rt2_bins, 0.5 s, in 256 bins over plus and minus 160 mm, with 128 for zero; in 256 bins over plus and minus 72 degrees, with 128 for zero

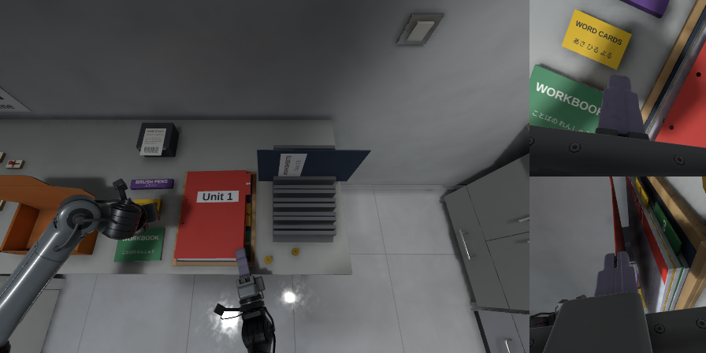R 315 71 68, 97 25 -6, -4 -6 -100, 1. L 431 353 106, 35 16 -92, 26 -96 -7, 0. Base. Head 0 66. Camera 220 0 844, 41 0 -91, 0 -100 0

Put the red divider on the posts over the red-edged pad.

0 128 128 118 128 128 128 255 128 128 128 128 128 128 255 128 128 128 128 128
